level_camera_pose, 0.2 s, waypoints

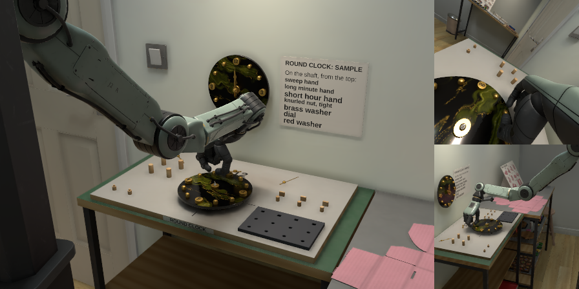R -23 621 1294, 0 100 0, -73 0 69, 8, tips 22 37 128, 24 76 130, 8 52 89, -14 48 80. Base. Camera 1517, -1 38 93, 100 2 0
R494655574500600500427500569008t500500500i500500500m500500500r500500500 B500500500

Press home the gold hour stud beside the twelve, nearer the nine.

R494655574500600500427500569002t500502500i501491501
